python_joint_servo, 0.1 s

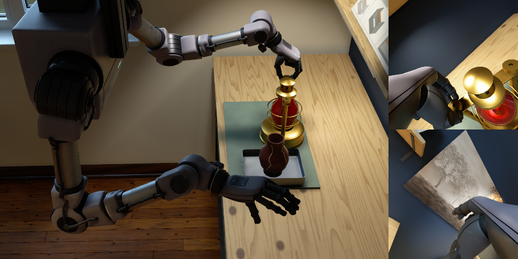R joints -11 2 130 156 42 -163, 505 -221 301, 65 -25 -72, 72 -12 69, 96, tips 15 -12 123, 26 105 124, 5 106 125, -16 106 122, -40 102 103. L joints 18 37 89 38 -71 -2, 556 495 230, -1 1 -100, -100 3 1, 20, tips 16 -29 124, 22 -64 125, 5 -64 125, -11 -40 61, -27 -38 56. Torso joints 572. Base. Camera 430 -1086 1230, -10 78 -62, 99 11 -2
right.servo_j([-0.191, 0.042, 2.276, 2.723, 0.738, -2.836])
right.gripper.move(0.096)
right.move_thumb(0.015, -0.012, 0.123)
right.move_index(0.026, 0.105, 0.124)
right.move_middle(0.005, 0.106, 0.125)
right.move_ring(-0.016, 0.106, 0.122)
right.move_little(-0.040, 0.102, 0.103)
left.servo_j([0.306, 0.640, 1.560, 0.655, -1.231, -0.041])
left.gripper.move(0.020)
left.move_thumb(0.016, -0.029, 0.124)
left.move_index(0.022, -0.064, 0.125)
left.move_middle(0.005, -0.064, 0.125)
left.move_ring(-0.011, -0.040, 0.061)
left.move_little(-0.027, -0.038, 0.056)
torso.move(0.572)
base.move(0.000, 0.000, 0.000)

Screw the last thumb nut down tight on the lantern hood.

right.servo_j([-0.192, 0.042, 2.276, 2.721, 0.738, -2.837])
left.servo_j([0.424, 0.705, 1.379, 1.054, -1.333, -0.658])
left.gripper.move(0.005)
left.move_thumb(0.016, -0.040, 0.121)
left.move_index(0.021, -0.058, 0.123)
left.move_middle(0.005, -0.057, 0.123)
left.move_ring(-0.011, -0.040, 0.058)
left.move_little(-0.027, -0.038, 0.054)
